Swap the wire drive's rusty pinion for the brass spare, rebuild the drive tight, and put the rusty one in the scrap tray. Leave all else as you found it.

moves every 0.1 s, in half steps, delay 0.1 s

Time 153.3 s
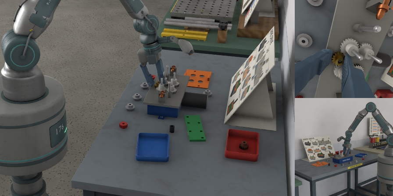C528 R516721687525597495594475478028e441585670

R503428499500496500500
R504410505497488501500
R512424529491458506500
R522456555484422514490
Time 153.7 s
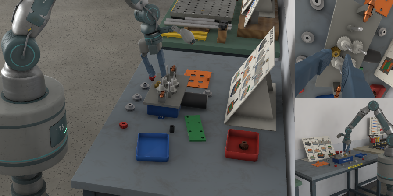C528 R517706688525597495596475485028e434581668

R531486570480402516500
R532498571480396516500
R528502571484394514500
R528502571489394514500
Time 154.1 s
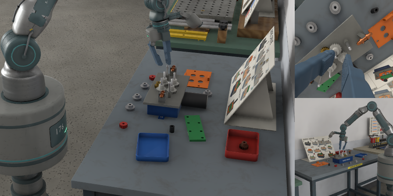C528 R524704704516599496578490561018e442587675

R529504569491394513500
R531508570493394515500
R531516570494394513500
R530522572497394512500
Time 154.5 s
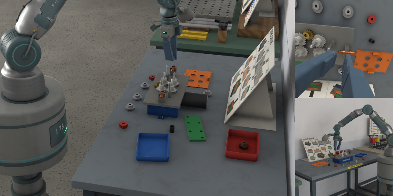C528 R530705717508600498524500597018e451596683

R528532571500394512500
R528542571501394513500
R529560569502396511500
R529572566505400510500
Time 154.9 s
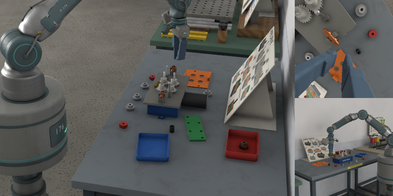C528 R536713732500600499450500586018e461612692

R525580561506406509500
R522576557507414507500
R517562544507432504500
R512542529507452504500
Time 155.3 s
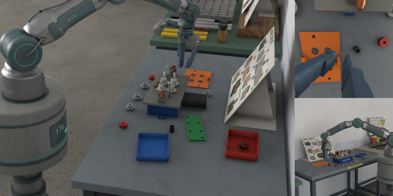C528 R542731746492600501406493533018e470633700

R506520513504474501500
hold
hold
hold
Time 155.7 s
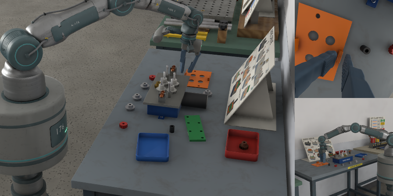C528 R543734748492600502403492522018e471638701

R497512501500500500500
R497526501
R498534499
R499526497
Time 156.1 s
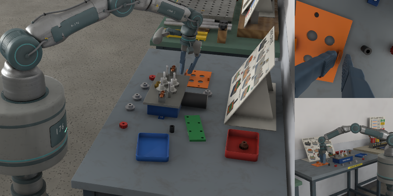C528 R543738748492600502403491522018e472641701

R499516497
R501502498
R501496498
hold
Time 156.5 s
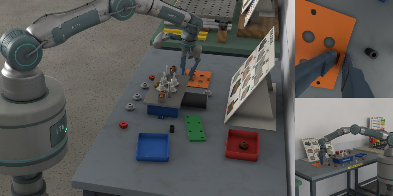C528 R544741748492600502403491522018e472643701

hold
R497498498500500500482
hold
R497496498
hold
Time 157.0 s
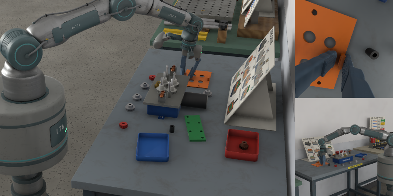C528 R544741748492600502403491522008e472643701

hold
hold
R497494498
R497478498
R498462499
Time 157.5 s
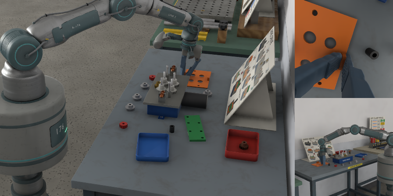C528 R544741748491600502403491522007e472642701

R498452499
R497456498
R497472498
hold
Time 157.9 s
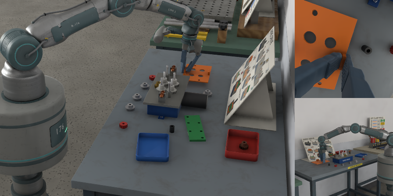C528 R544732748492600502403491522007e471638701

hold
R497496498
R497492498
R494476494
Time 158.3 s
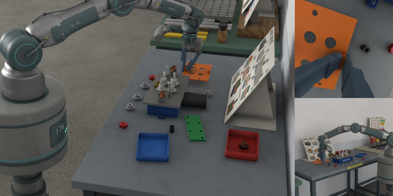C528 R544732748491600502403491522007e471638701

R492456490
R489428483
R484408477
R475404462
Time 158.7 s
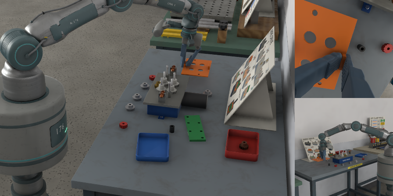C528 R543722746492600502403491522007e468628698

R464414446
R454436427
R447456416
R443472408
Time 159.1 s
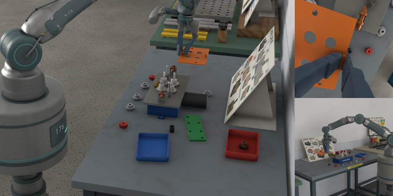C528 R536707734492600502403492522007e460608689

R441478407
R440486406
R440492406
R441496404497502501500
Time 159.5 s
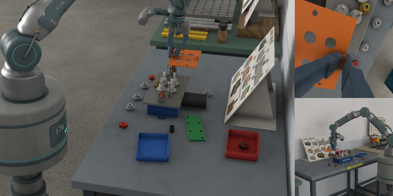C528 R524704714492600503403492522007e450594678

R441496407
R442498410
R447500416500500500500
R462508437
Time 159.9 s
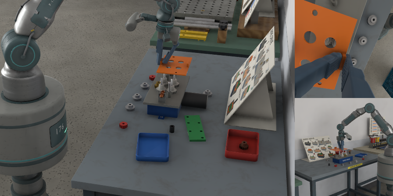C528 R512704696492600502403492523007e442585668

R476514460
R488512482
hold
hold
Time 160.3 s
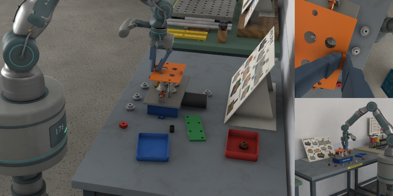C528 R508707688492600502403492523007e441584666

hold
R498498499
R498500499
R498502499
R497506498
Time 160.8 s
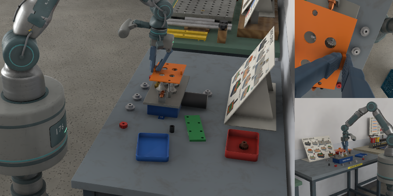C528 R508707689492600502403492523007e441585667

R496508499
R496508499
R498508499
R498508499
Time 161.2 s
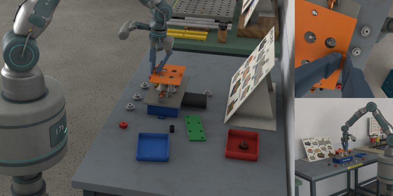C528 R508709689492600502403492523007e442585667

R498508499
R498508499
R497508498
R497508498
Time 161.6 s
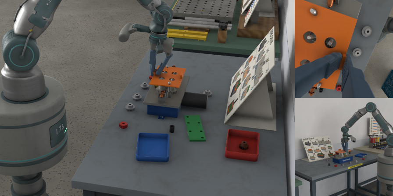C528 R508712689492600502403492523007e444586667

R498506499
R498506499
R498508499
R497508498
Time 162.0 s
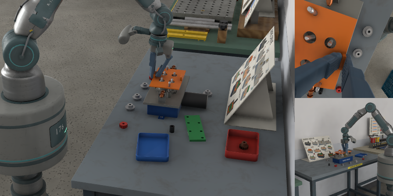C528 R508714689492600502403492523007e445587668

R498508499
R498508499
R498508499
R497508498
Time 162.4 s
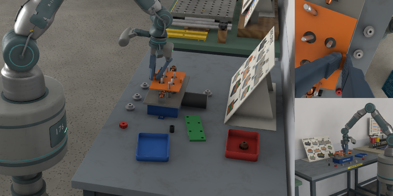C528 R508716689492600502403492523007e446588668

R497508498
R498508499
R498504499
hold
